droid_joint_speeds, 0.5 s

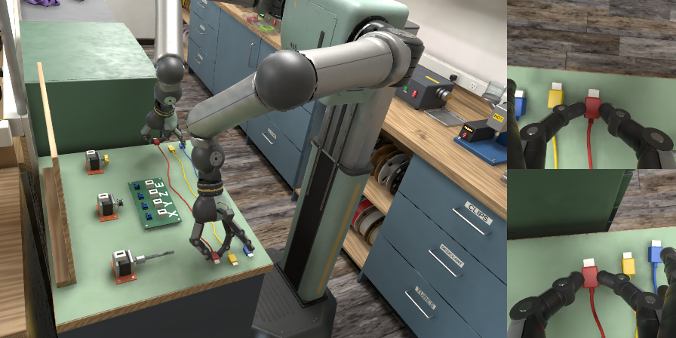R joints 97 18 -132 103 -73 -5 -6, 464 -232 58, 1 -40 -92, -100 0 -1, 13, tips 0 -17 145, 23 81 144, 0 13 146, -23 83 143. L joints 95 20 -133 103 -73 -9 -8, 458 260 38, 0 42 -91, 100 0 1, 12, tips 0 17 144, 23 -86 142, 0 -13 146, -23 -93 137. Torso joints 848. Base. Camera 769 858 755, -44 -70 -56, -89 44 15

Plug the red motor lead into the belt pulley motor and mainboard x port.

[0.16, 0.22, 0.27, -0.17, 0.24, 0.31, -0.40, 1.00, 0.000, -0.004, 0.002, 0.000, -0.002, 0.001, 0.000, 0.006, 0.002, 0.000, -0.004, 0.000, 0.12, -0.11, 0.14, -0.02, -0.01, 0.20, 0.03, 1.00, 0.000, 0.010, 0.004, 0.000, 0.004, 0.002, 0.000, -0.014, 0.006, 0.000, 0.009, 0.006, -0.004, 0.000, 0.000, 0.000]
